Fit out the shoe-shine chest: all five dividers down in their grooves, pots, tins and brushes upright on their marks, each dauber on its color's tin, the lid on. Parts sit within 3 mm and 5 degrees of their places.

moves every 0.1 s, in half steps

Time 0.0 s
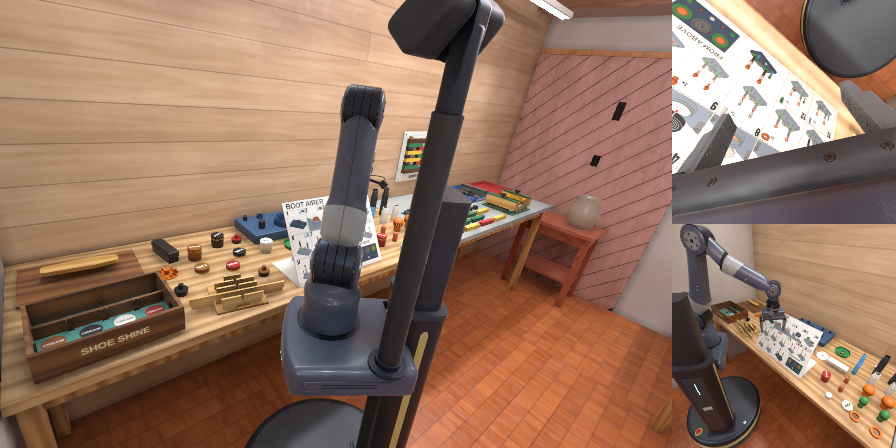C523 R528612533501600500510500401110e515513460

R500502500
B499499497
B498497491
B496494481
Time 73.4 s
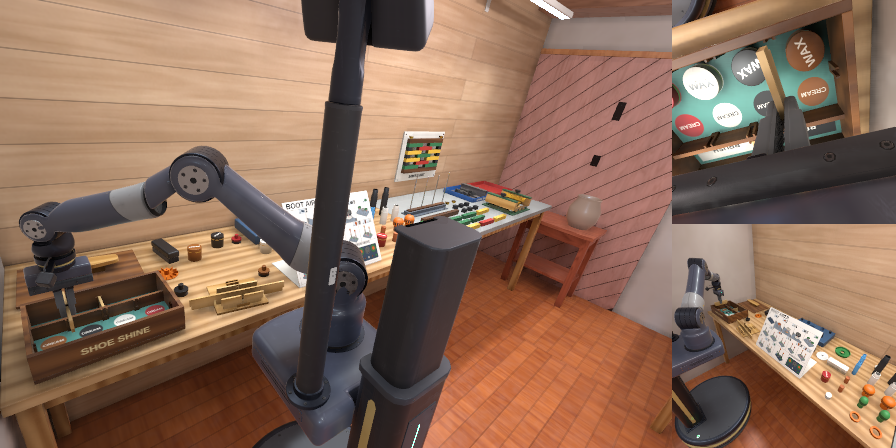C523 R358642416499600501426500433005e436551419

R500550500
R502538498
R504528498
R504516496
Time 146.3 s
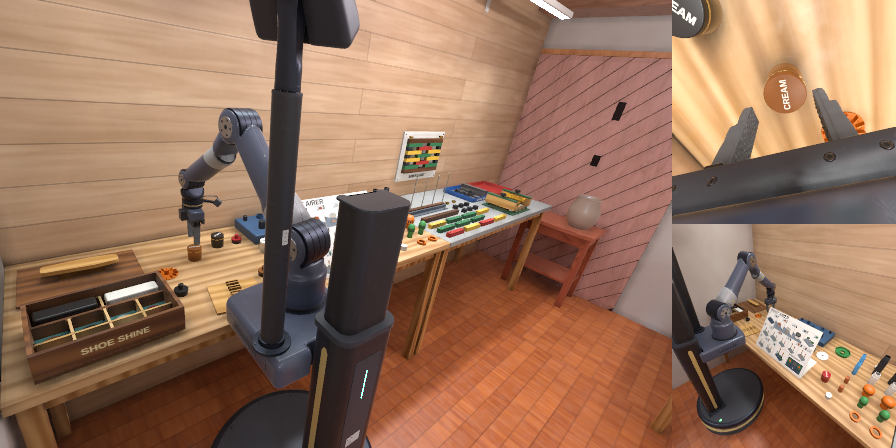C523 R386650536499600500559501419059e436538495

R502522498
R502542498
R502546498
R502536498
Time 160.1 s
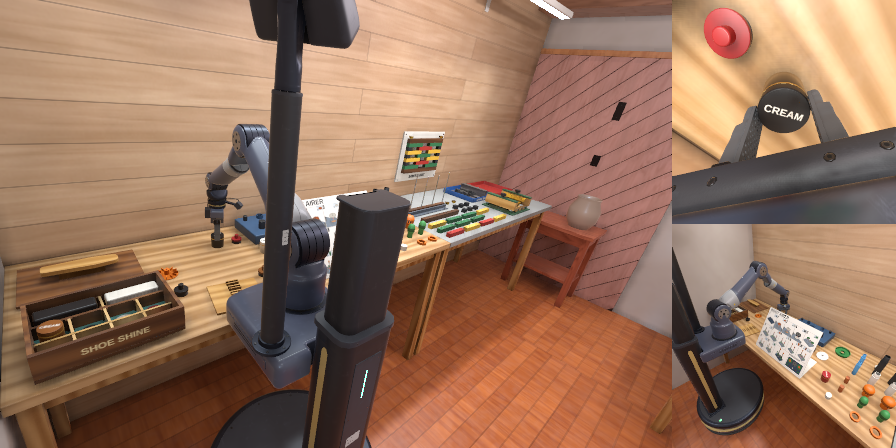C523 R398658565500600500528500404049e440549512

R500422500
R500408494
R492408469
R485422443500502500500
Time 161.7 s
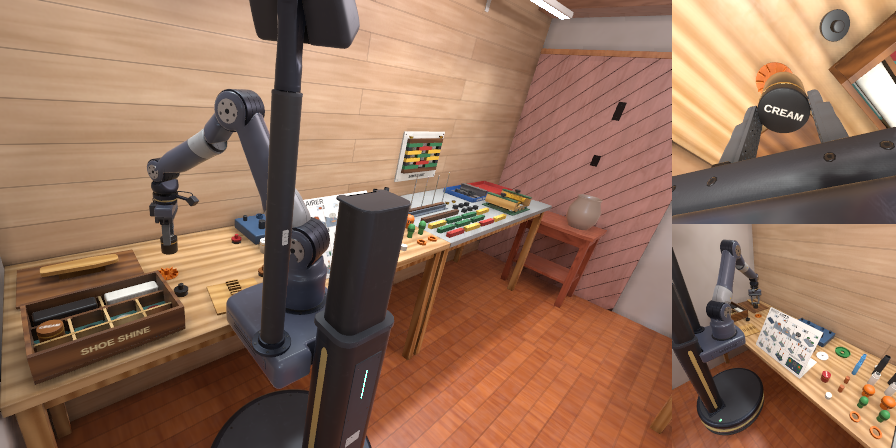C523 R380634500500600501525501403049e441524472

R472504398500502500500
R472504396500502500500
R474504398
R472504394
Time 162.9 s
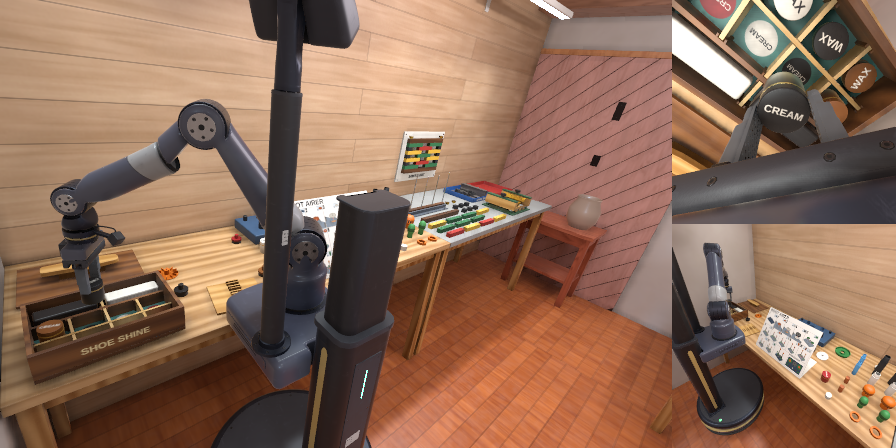C523 R360635432499600500521501402049e430531444

R494502472
R498502492500500500500
hold
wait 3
R502500502
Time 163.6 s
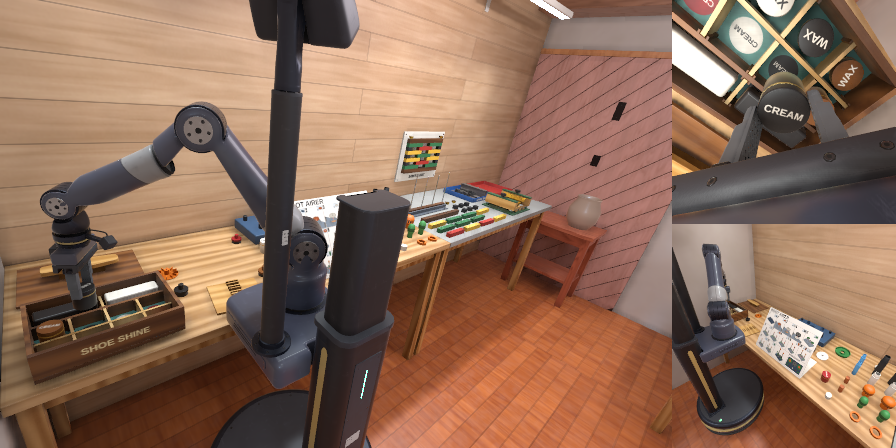C523 R359636429499600500521500402049e429532442

R502500504
hold
hold
hold
R502520500
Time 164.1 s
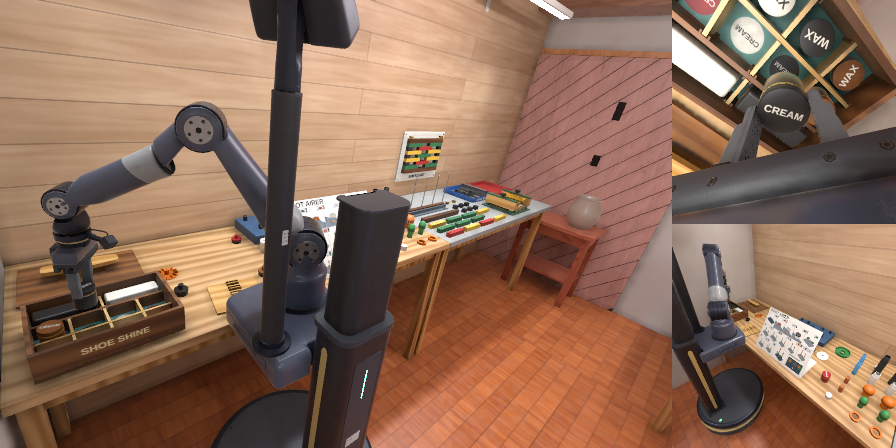C523 R359636429499600500521500402049e429532442

R502542498
R504556498
R502560500
R502560502
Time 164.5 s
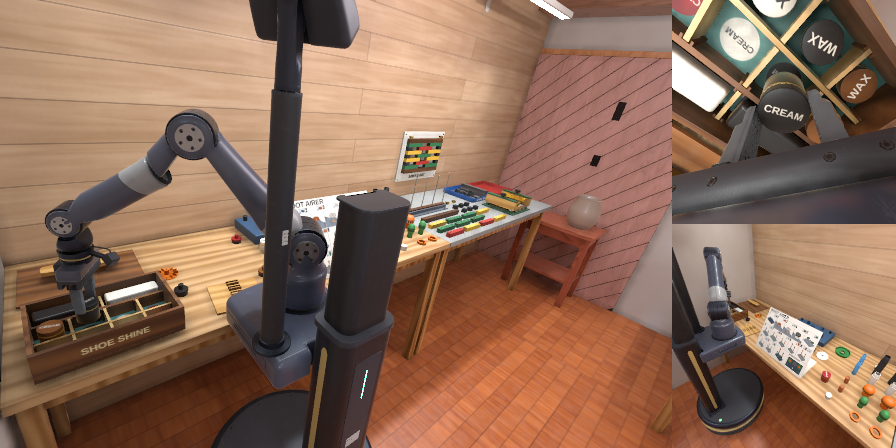C523 R359648429499600500521500402049e425536441

R502556502
R502542500
R500526500
R502516500
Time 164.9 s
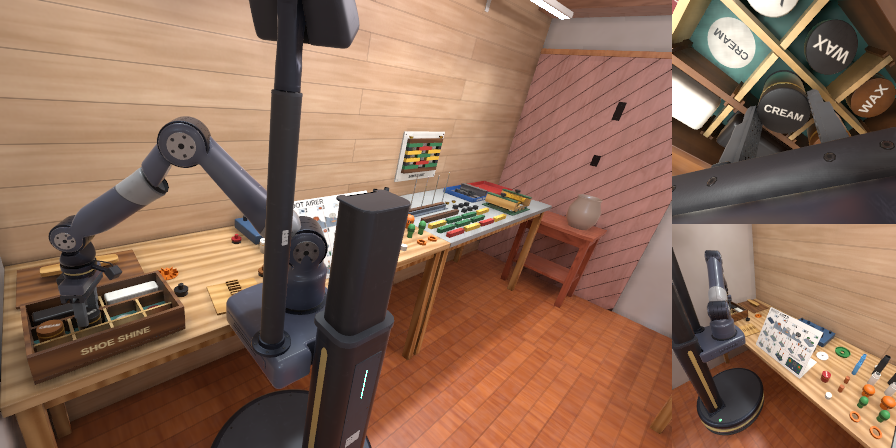C523 R359655429499600500521500402049e421540440

hold
R502502500
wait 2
R500502502500500500510
R500502502500500500509
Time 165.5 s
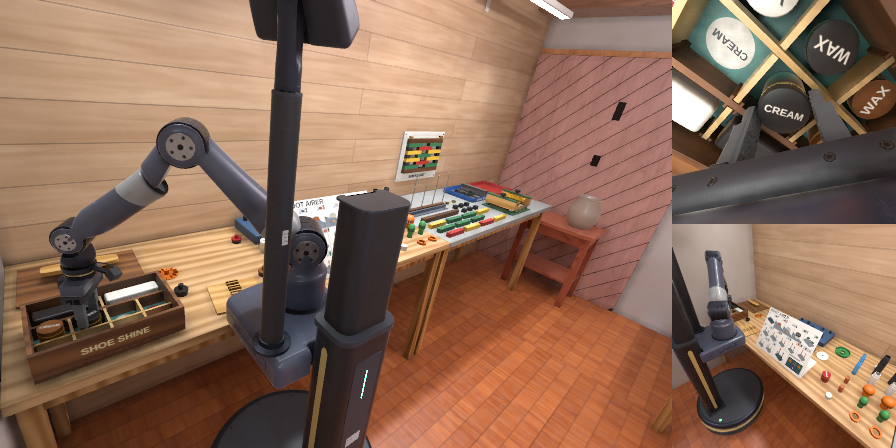C523 R359656429499600500521500402056e420541440

hold
R502500500
R502490500
R502470500
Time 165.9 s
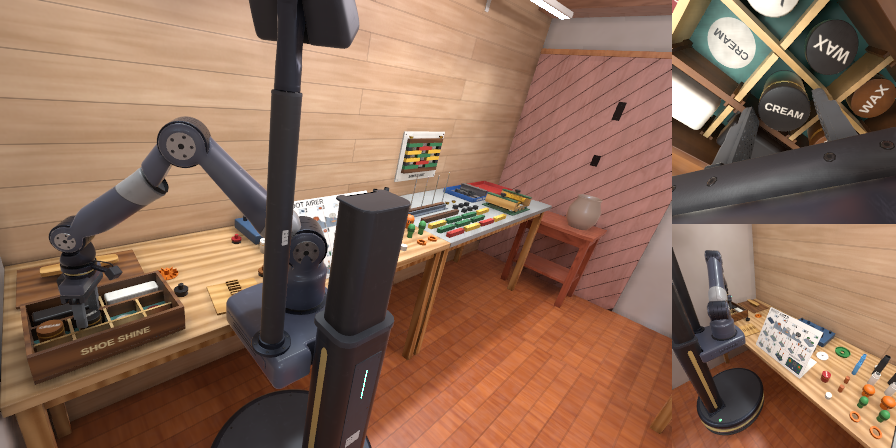C523 R359655429499600500521500402058e421540440

R508450508500504500500
R517434525500512500500
R533440550500522500500
R548466575500528500500
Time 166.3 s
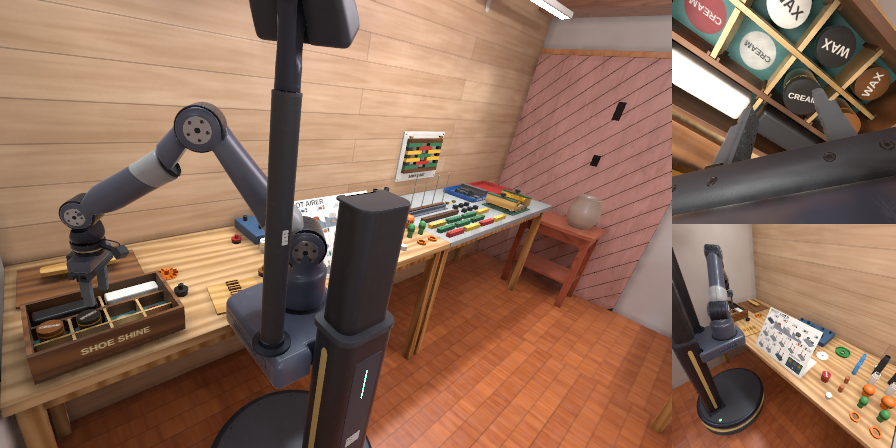C523 R364642436499600500509500400058e428532444

R557488589500530500500
R559496594500532500500
R561500594500532498500
R559502592500530498500
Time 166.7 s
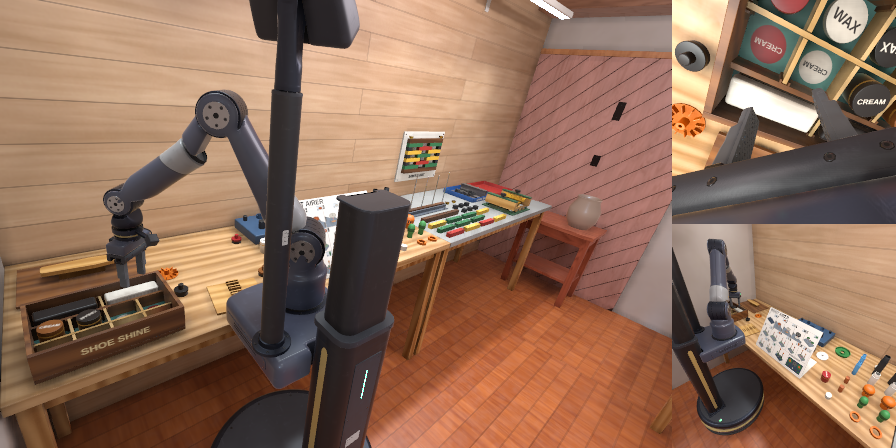C523 R377642456499600500486500401058e437525453

R561502594502532500500
R561502594502532500500
R559502592500532500500
R559500592500532500500
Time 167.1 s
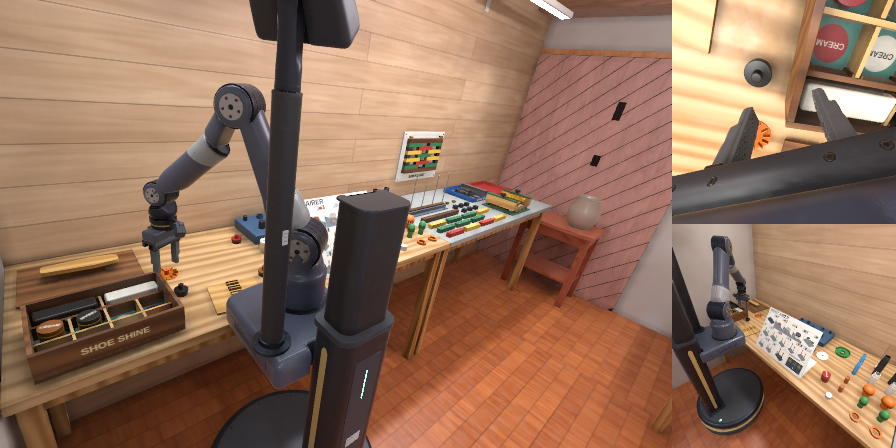C523 R389642474499600500465500406058e444521462

R559500592502530498500
R559502592502530498500
R561502594500532500500
R559502592500532500500
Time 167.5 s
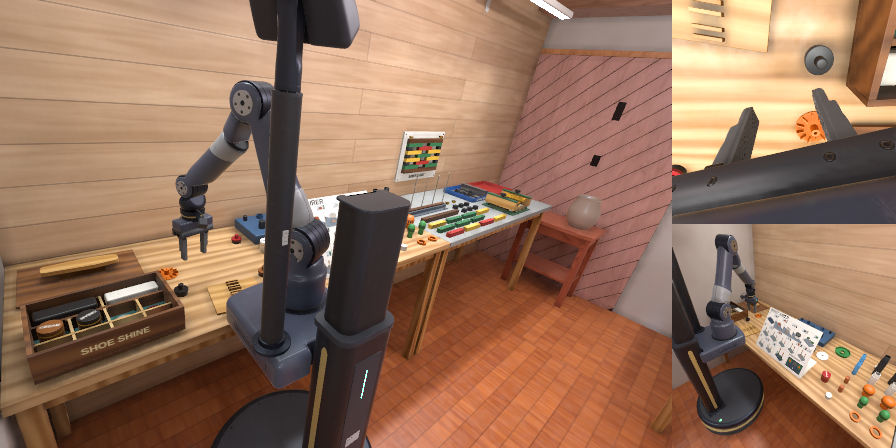C523 R403641496499600500441499419058e451519471

R559502594502532498500
R557502591502530498500
R559502592500530500500
R559502594500532500500
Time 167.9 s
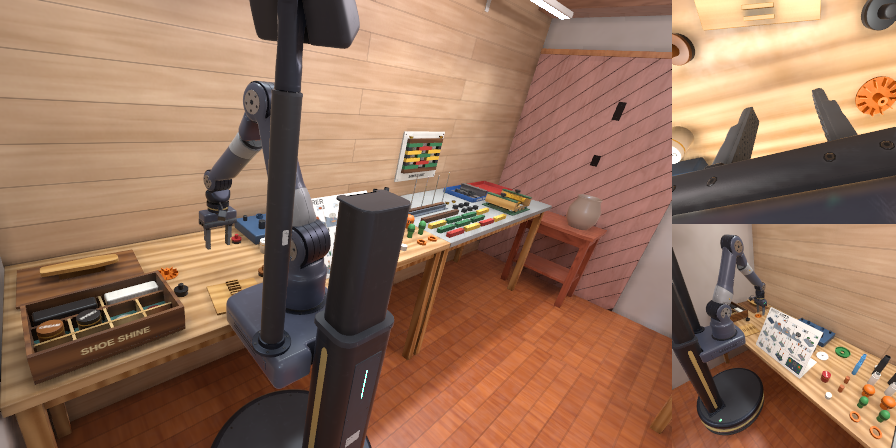C523 R416642516499600500424499435058e457518479

R561502596502532498500
R559502594502532498500
R561502596502532500500
R559502594500532500500
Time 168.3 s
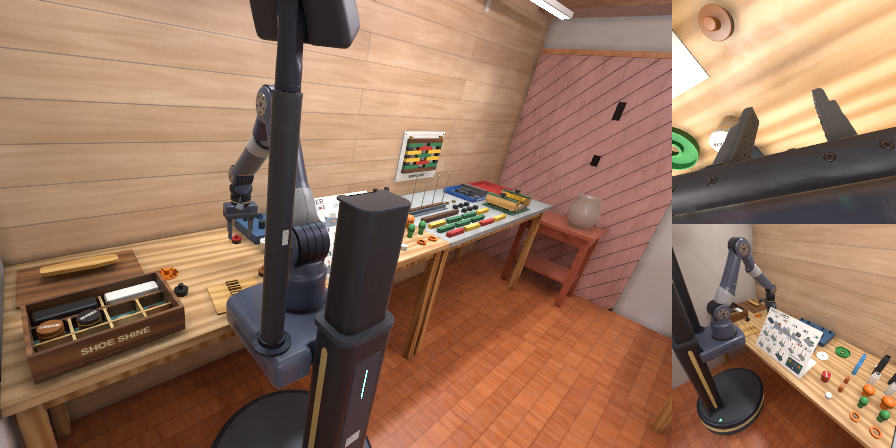C523 R430642536500600501411500455058e462520489

R557502591500530500500
R559502592502530498500
R559510592502532498500
R555522587500532500500
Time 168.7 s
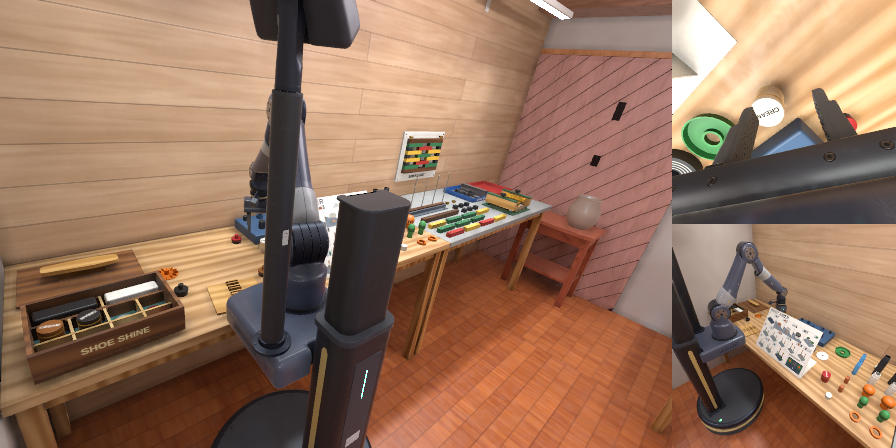C523 R442643556500600500403500477058e466524499

R544534571500528500500
R528542542502520498500
R511536519502512498500
R504520506
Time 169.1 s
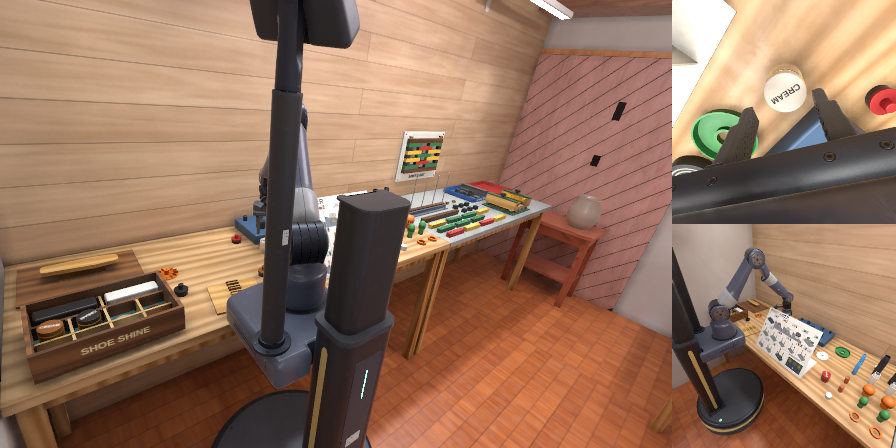C523 R448650564501600500400501491058e468531509

hold
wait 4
R500502498
hold
R500502498
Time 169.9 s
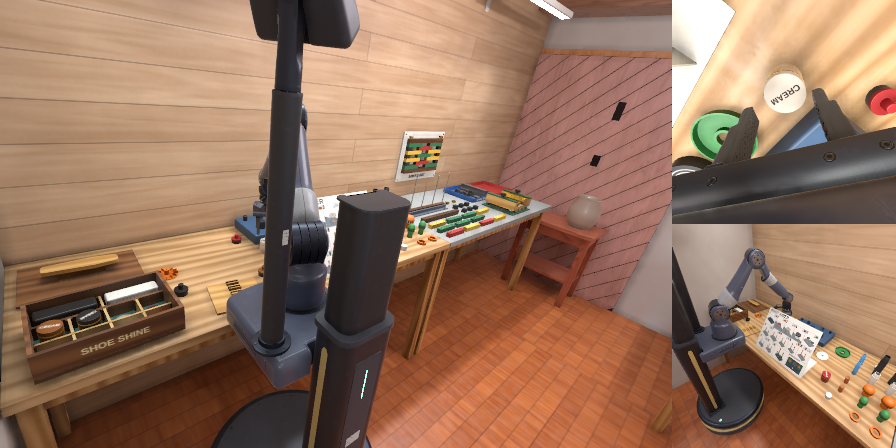C523 R448650564501600501400501490058e467531509

hold
hold
R498522498
R498544498
R498548498
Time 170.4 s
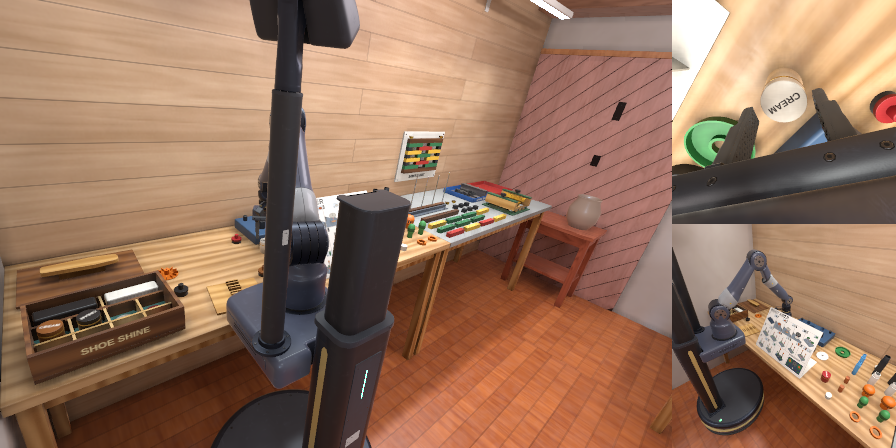C523 R447656564501600501400501490058e466533511

R500536498
R500522498
R502512500
hold
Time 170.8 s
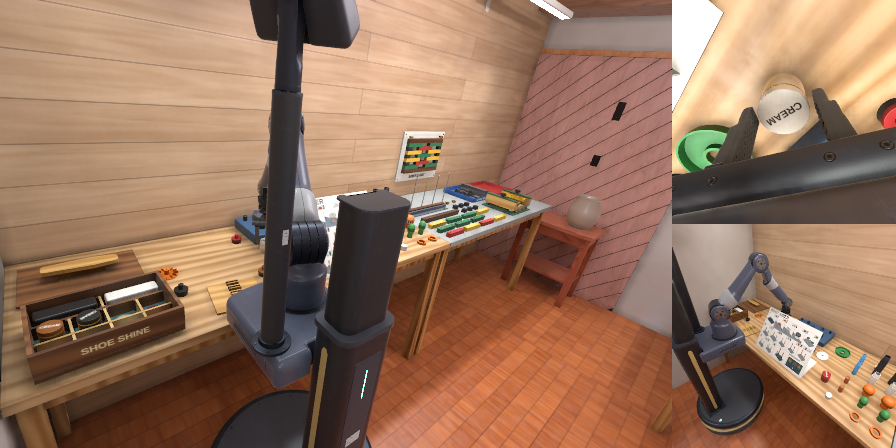C523 R447660563501600501400501490058e465536514

hold
R500500500500500500485
hold
hold
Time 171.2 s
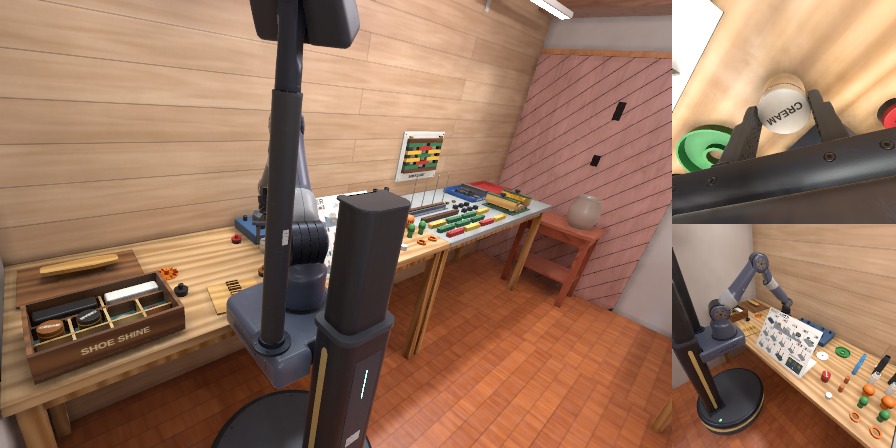C523 R447660564501600501400501490050e465536514

hold
hold
R500502498500500500493
R500502498500500500504
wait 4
R500478500
R500452500
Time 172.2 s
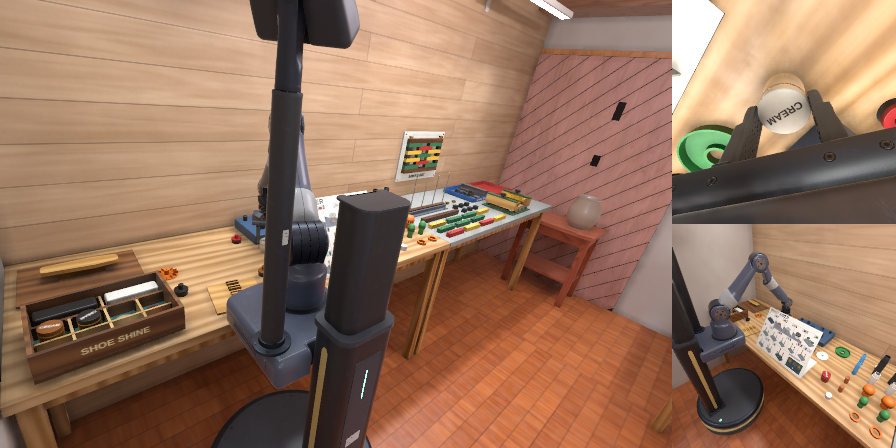C523 R447658563501600500400501490049e466535513

R500422500500498500500
R496406494500494500500
R484408473500482502500
R471424448500472500500
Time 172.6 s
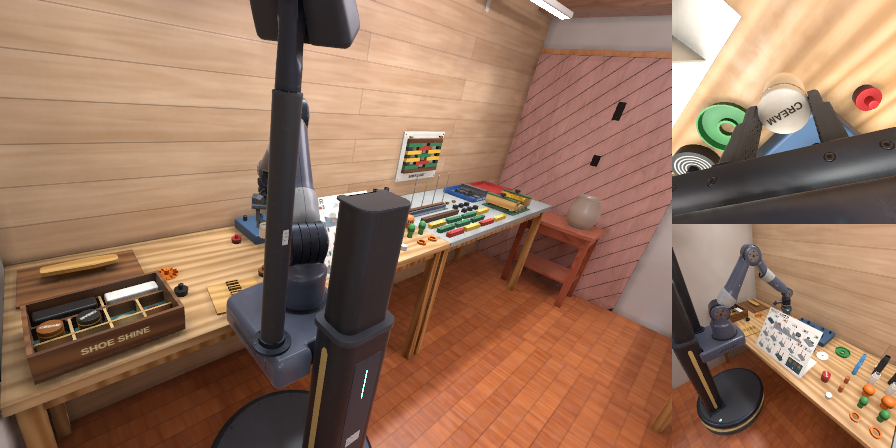C523 R446640561500600501401500484049e469525502

R458454425500468500500
R449480413500468500500
R445496407498468500500
R445502407498470500500
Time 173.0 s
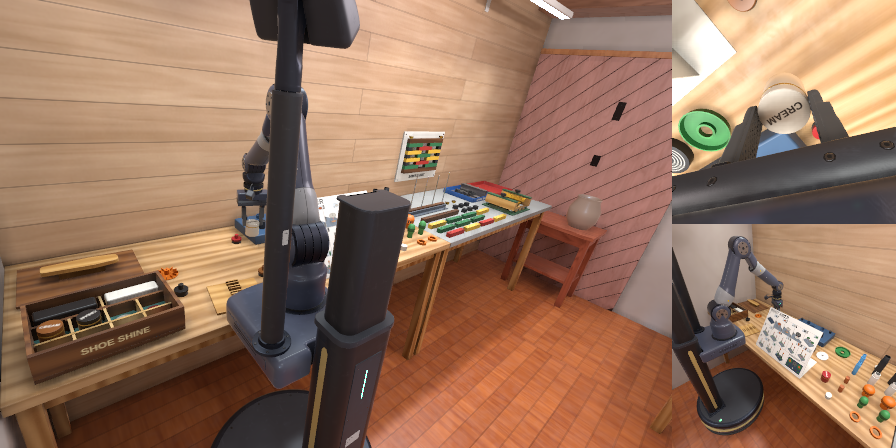C523 R435633543501600501408501461049e467519489

R445504407500470500500
R445504407500468502500
R447504409498468502500
R447504407498468500500
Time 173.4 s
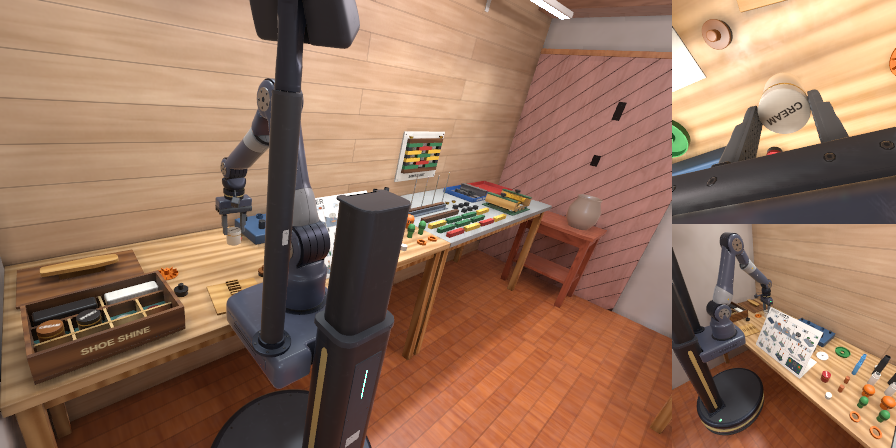C523 R423634523500600501420501441049e464516480

R445504405500468500500
R445502407500470502500
R443502407498470502500
R445504407498468500500
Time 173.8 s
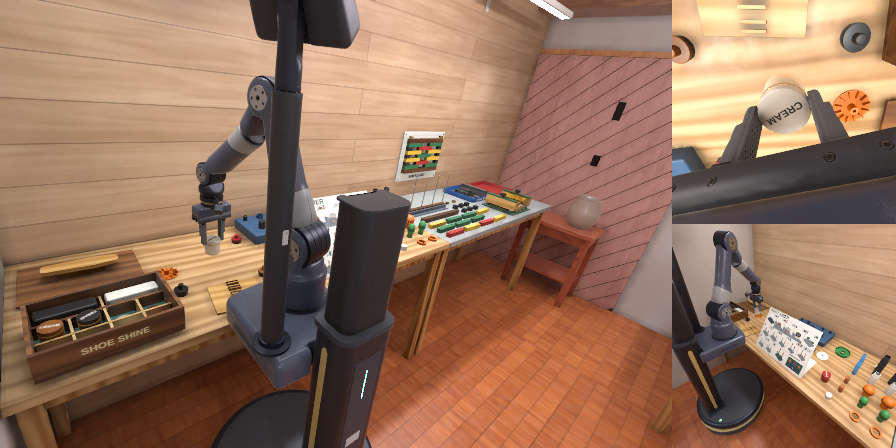C523 R411634503500600501436501424049e460515471

R445506405500468500500
R443504405500468500500
R443504407498468500500
R443504407498468500500
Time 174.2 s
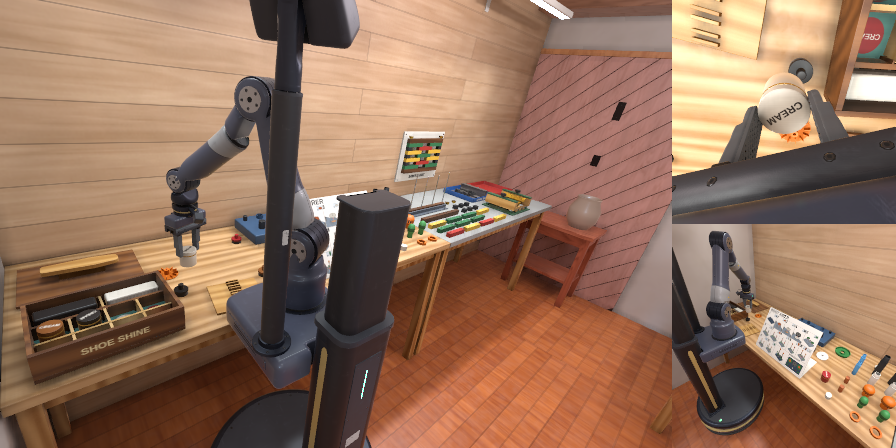C523 R399635483500600501456501410049e454516464

R445504407498468502500
R445504407498468502500
R445504409500470500500
R443504407500470500500
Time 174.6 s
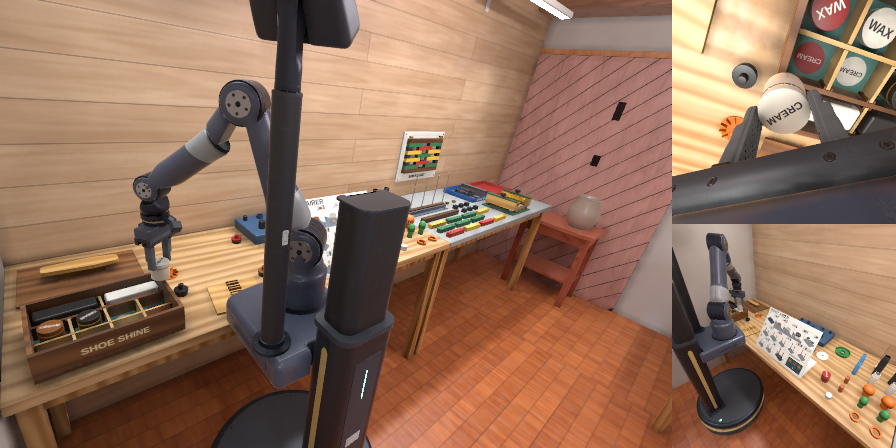C523 R387635463500600501478501402049e447519457

R445504407498468502500
R449504413498470502500
R458502431500476500500
R471502450500482500500
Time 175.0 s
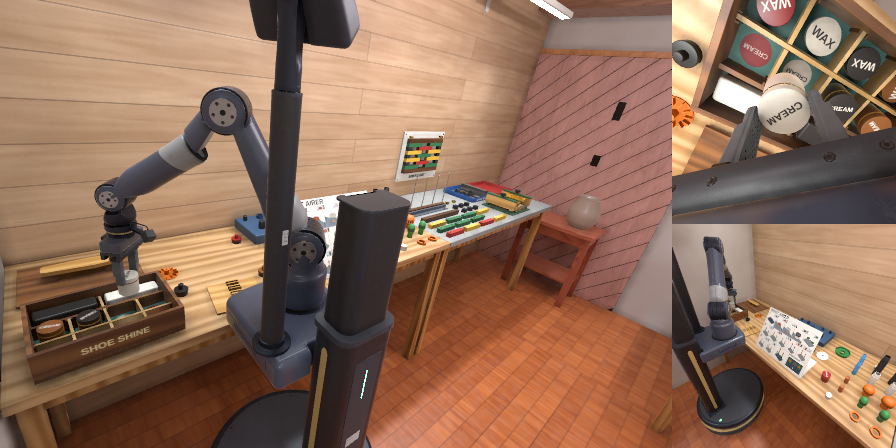C523 R375635445500600501500501400049e440523449

R485502475
hold
hold
hold
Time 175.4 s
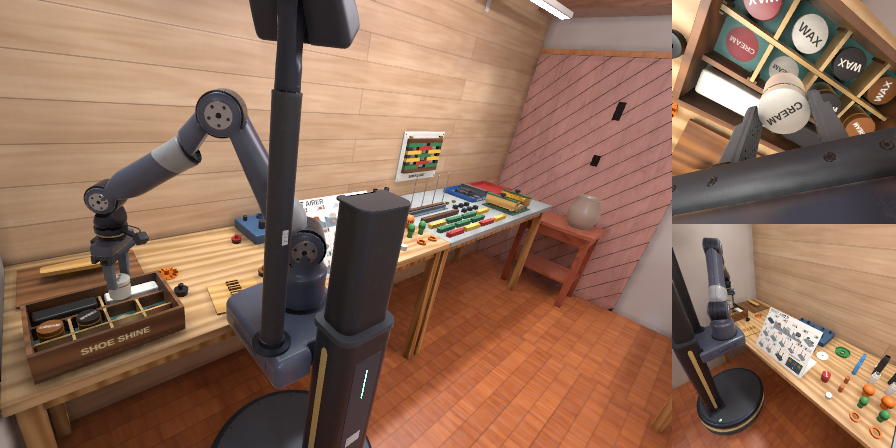C523 R373636441499600501503501400049e438524448

hold
hold
R502500502
hold
R502502502
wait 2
R502520500
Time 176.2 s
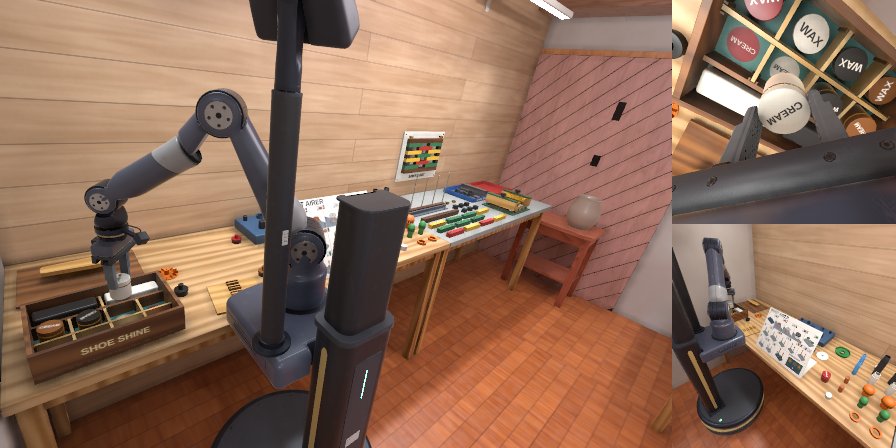C523 R373636442499600501503501400049e438524448

R502540500
R502556500
R502560500
R502560500
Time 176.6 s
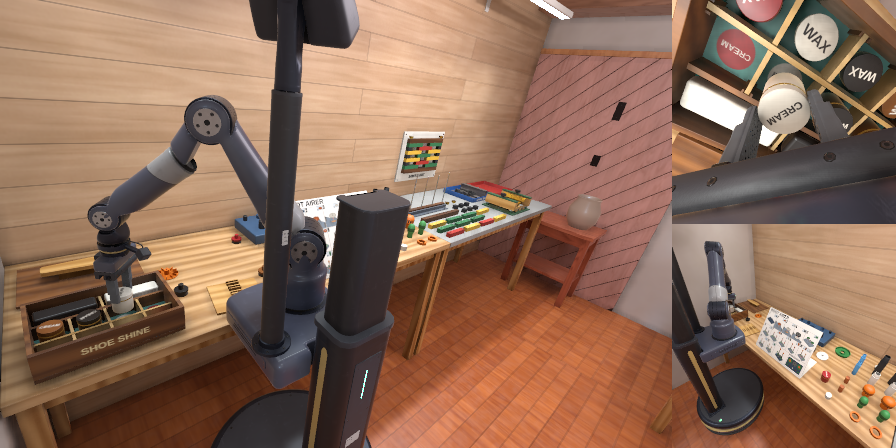C523 R374648442500600501503501400049e433528447

R500556500
R500544500
R502528502
R502514502
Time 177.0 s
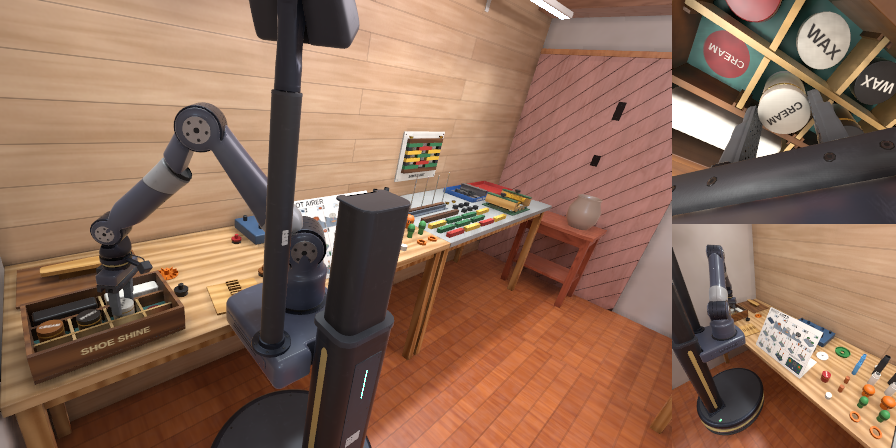C523 R373656442499600501503501400049e427533447

R502508500
hold
hold
hold
R500502502500500500510
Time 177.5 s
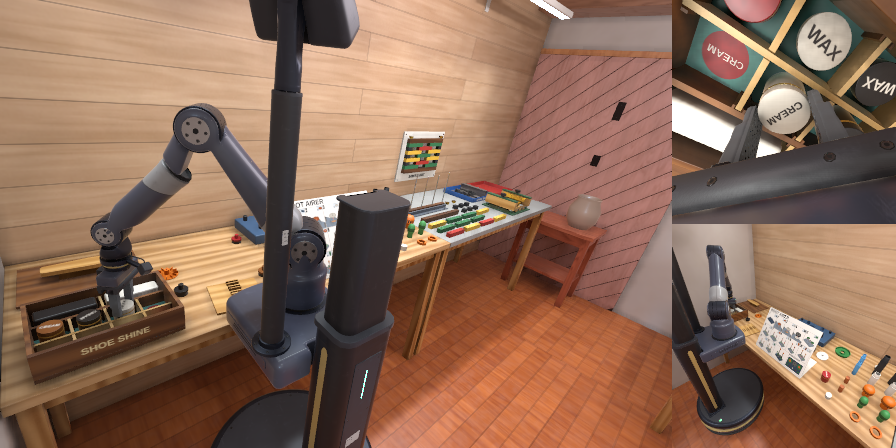C523 R374656441499600501503501400049e427533447

R500502502500500500509
hold
hold
R502490500
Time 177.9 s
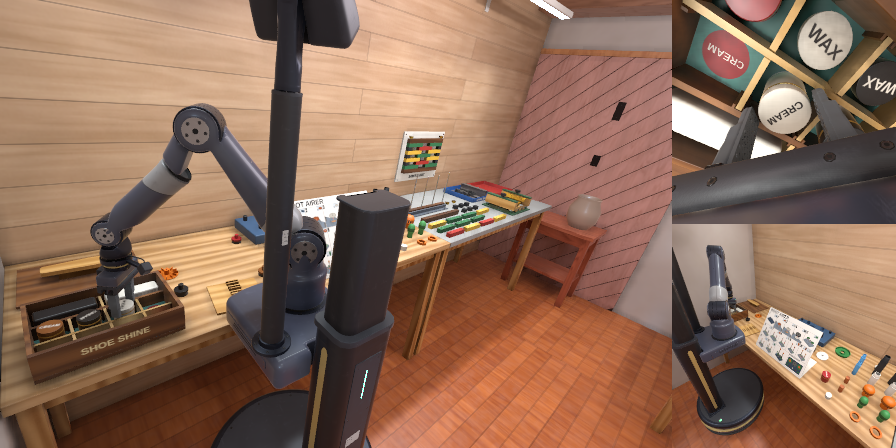C523 R373657442499600501503501400058e427533447

R502470500
R508446506500498500500
R519424517500496500500
R538420536500496500500
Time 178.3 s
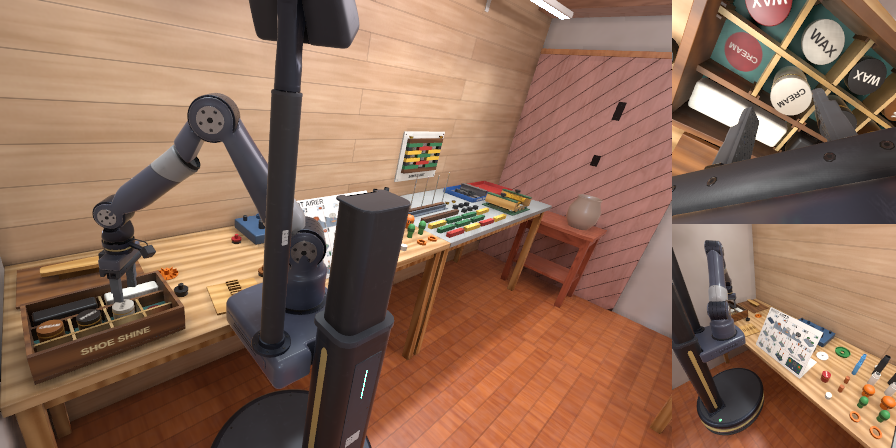C523 R376643444499600501505501400058e434527448

R555434557500494500500
R568448572500494498500
R574456574500494498500
R576460577500494500500
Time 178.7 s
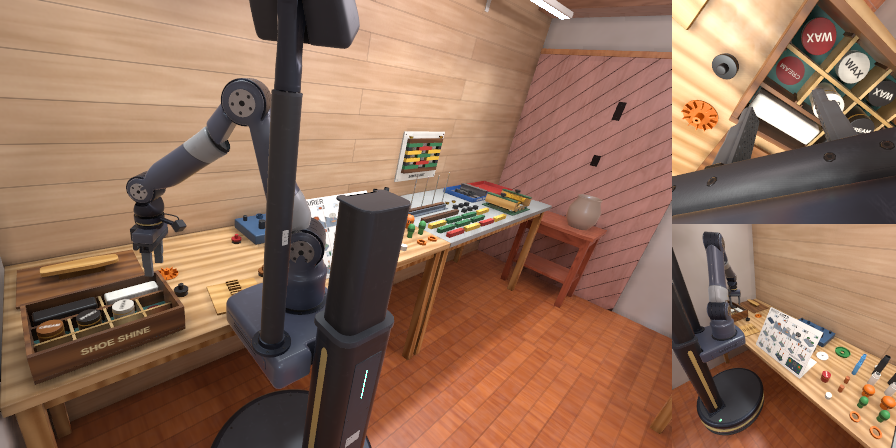C523 R391632459499600500510500400058e450517455

R576460577500494500500
R574460574500494498500
R572460574500494498500
R574462576502494500500
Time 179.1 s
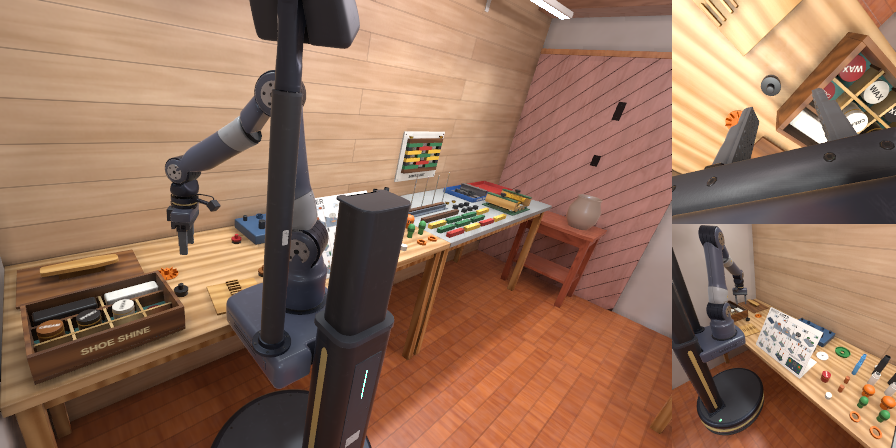C523 R407623475499600500514500401058e468511458

R572462576502494500500
R574460576502492498500
R574460576500492498500
R572462576500494498500
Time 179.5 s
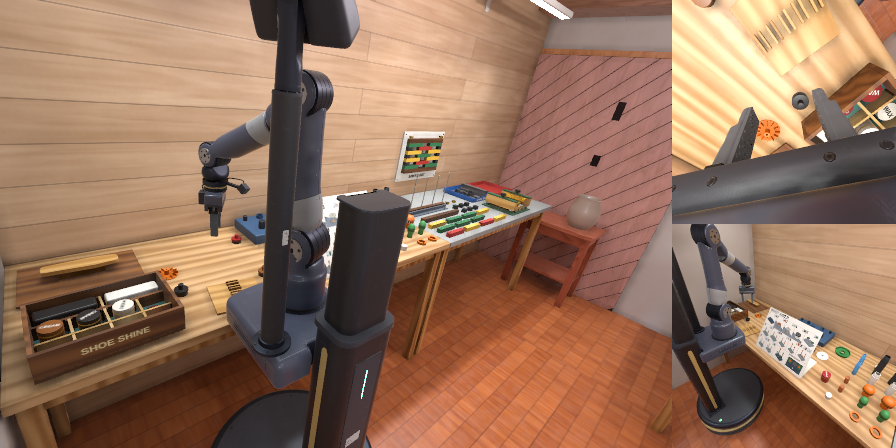C523 R423614491499600500519500402058e483509457

R574460578502494500500
R572462576502494500500
R572460576502494498500
R574460578500494498500
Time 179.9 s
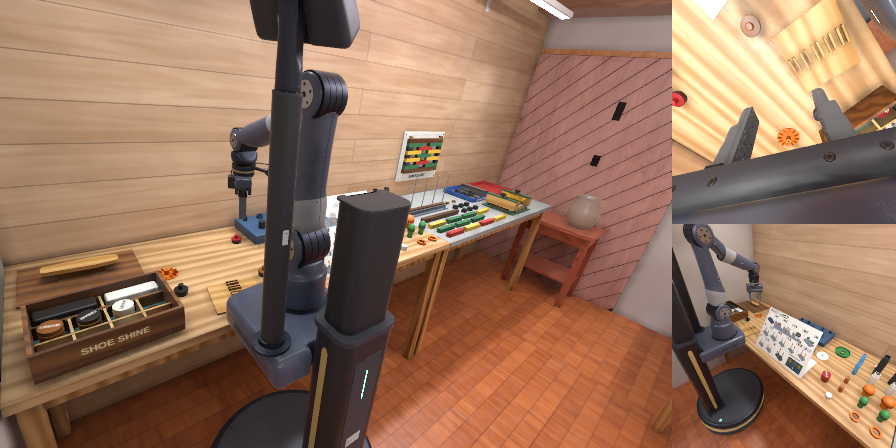C523 R439605506499600500524500403058e490509452

R574460578500494498500
R572462578502494498500
R573460580502492498500
R574460578500492498500
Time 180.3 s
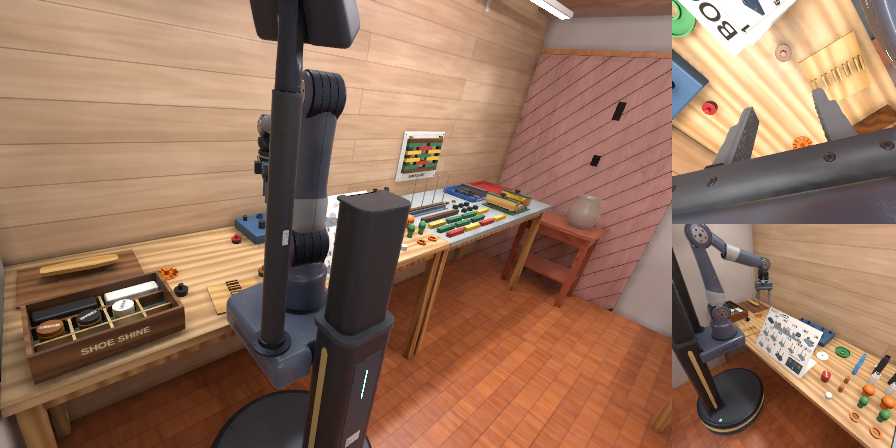C523 R455596522500600500529500404058e490509451

R572462576500494498500
R564466568502496498500
R551474555502496498500
R532484536
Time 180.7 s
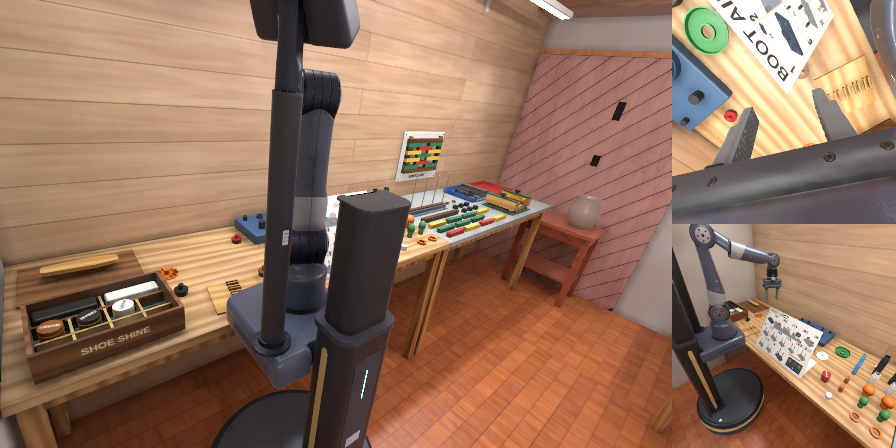C523 R467589535500600500532500405058e488509456

hold
R502502504500500500500
hold
hold
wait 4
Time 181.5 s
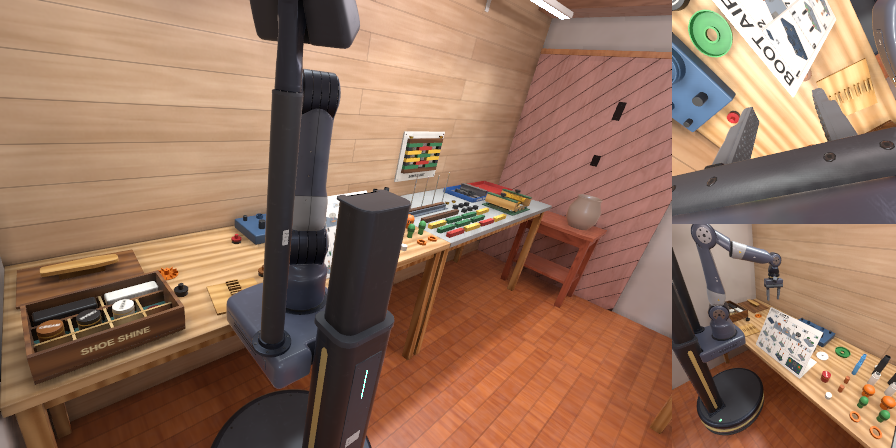C523 R468589536500600500532500405058e488509457

B500497500
B499488500
R500502500 B498476500
B496464500
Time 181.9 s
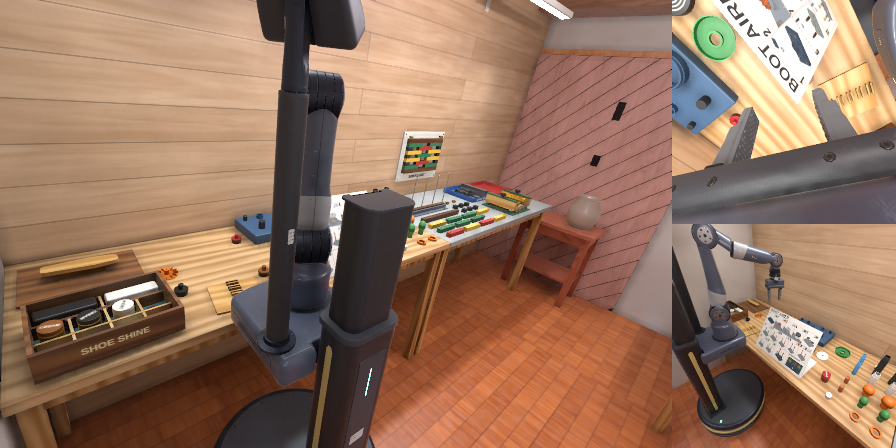C523 R472589539500600500532500405058e492509460

B495452500
B495444499
B495440499
B494437500
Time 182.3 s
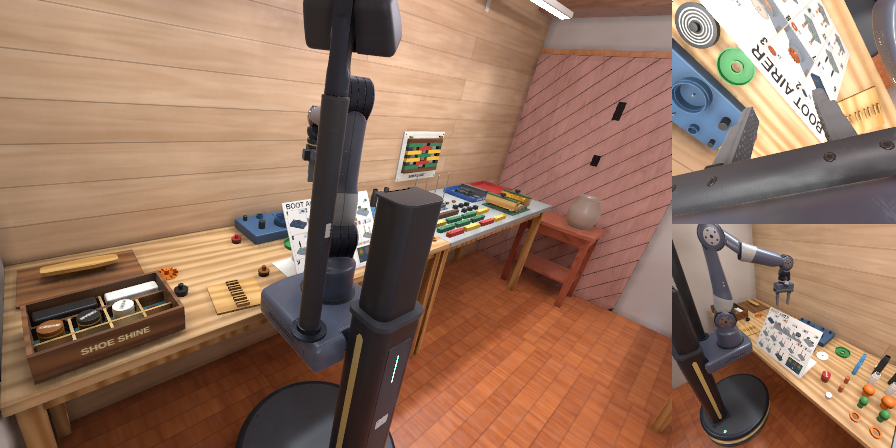C523 R491589551500600500532500405058e511509473

B494436500
B494440500
B495444500
B496452500
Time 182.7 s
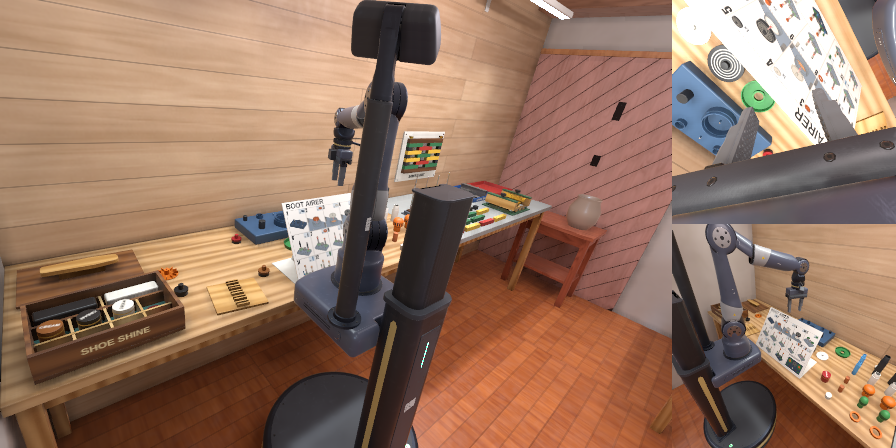C523 R514589566500600500532500405058e533509487

B497463499
B497474499
B498486500
hold
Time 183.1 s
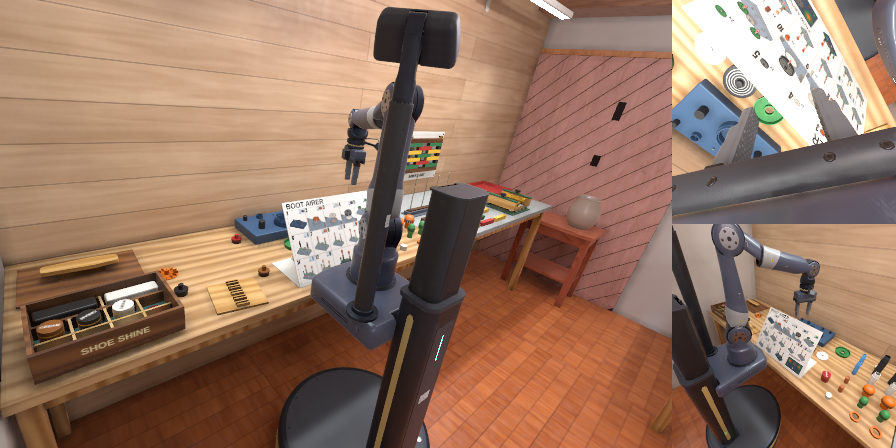C523 R524589573500600500531500405058e543509494

hold
hold
hold
R504502502
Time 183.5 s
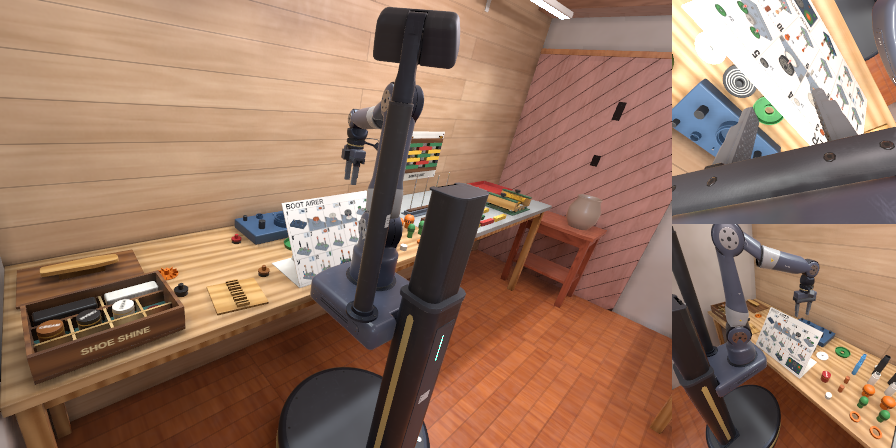C523 R524589573500600500532500405058e543509494

R523502517
R544504535500498500500
R567506550
R583506561500498500500
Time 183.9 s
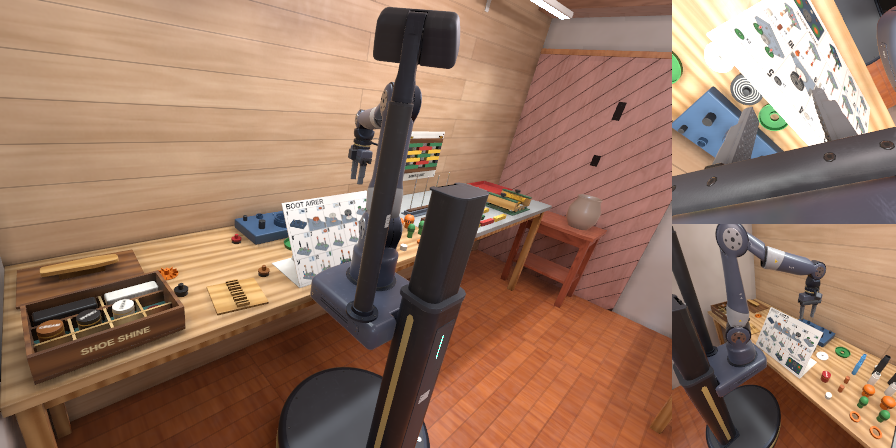C523 R532589579500600500532500405058e543509499

R590506567500496500500
R588506567
R588506567500498498500
R588512567500496498500
